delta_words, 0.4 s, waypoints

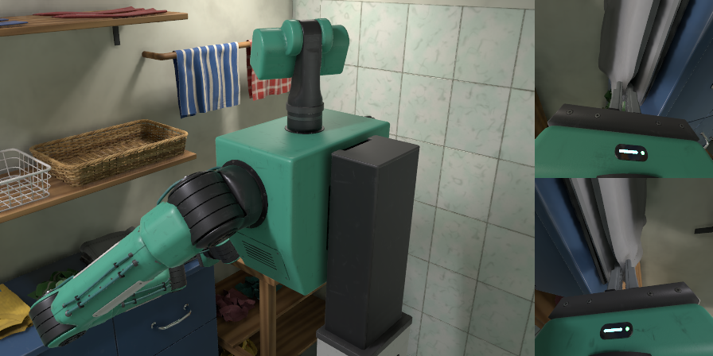R -263 839 1456, -69 35 63, -26 -94 24, 6. L -400 838 1312, -68 35 64, 26 94 -24, 6. Base. Camera 894, 0 38 92, 100 0 0

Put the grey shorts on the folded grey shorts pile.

R right 3 down 3 near 6 tipleft 1 open 1 L right 4 down 5 near 5 tipleft 1 close 1 B500500500
